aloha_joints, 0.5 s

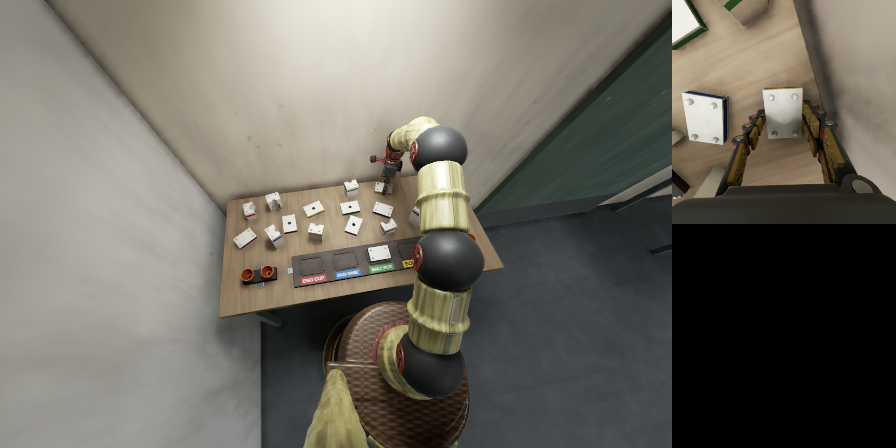R joints 1 47 21 65 0 47 96, 756 -9 852, 0 0 -100, 99 -12 0, 57. Torso joints 247. Camera 47 195 1721, 49 2 -87, 5 -100 0
[0.014, 0.813, 0.359, 1.135, 0.002, 0.829, 1.671, 0.43, 0.247]

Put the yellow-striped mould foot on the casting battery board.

[0.011, 0.651, 0.388, 1.272, 0.000, 0.833, 1.644, 0.37, 0.247]
